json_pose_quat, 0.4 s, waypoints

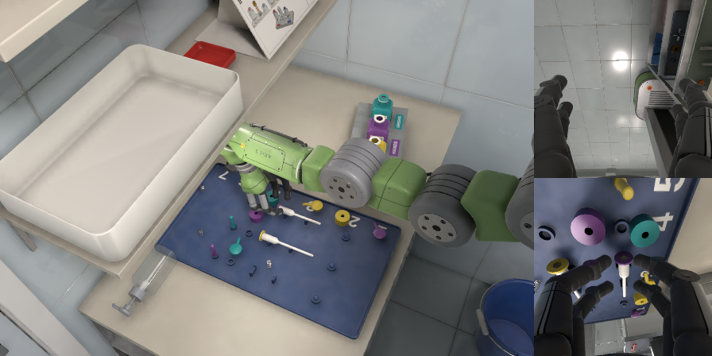R 597 -288 896, -34 -15 -93, 6 -99 14, 25, tips 18 -21 147, 18 20 147, -18 21 147, -18 -21 146. L 468 360 956, 0 0 -100, 0 -100 0, 126, tips 18 74 147, 18 -74 147, -18 -74 147, -18 74 147. Base. Camera 189 321 1873, 37 -52 -77, -86 -51 -7
{"right": {"position": [0.597, -0.288, 0.896], "rotation": [0.074, 0.982, 0.017, -0.174], "gripper": 0.025, "thumb": [0.018, -0.021, 0.147], "index": [0.018, 0.020, 0.147], "middle": [-0.018, 0.021, 0.147], "ring": [-0.018, -0.021, 0.146]}, "left": {"position": [0.468, 0.360, 0.956], "rotation": [0.000, -1.000, 0.000, 0.000], "gripper": 0.126, "thumb": [0.018, 0.074, 0.147], "index": [0.018, -0.074, 0.147], "middle": [-0.018, -0.074, 0.147], "ring": [-0.018, 0.074, 0.147]}, "base": [0.000, 0.000, 0.000]}

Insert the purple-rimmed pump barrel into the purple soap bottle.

{"right": {"position": [0.571, -0.295, 0.872], "rotation": [0.074, 0.982, 0.017, -0.173], "index": [0.018, 0.021, 0.147], "middle": [-0.018, 0.020, 0.147]}}
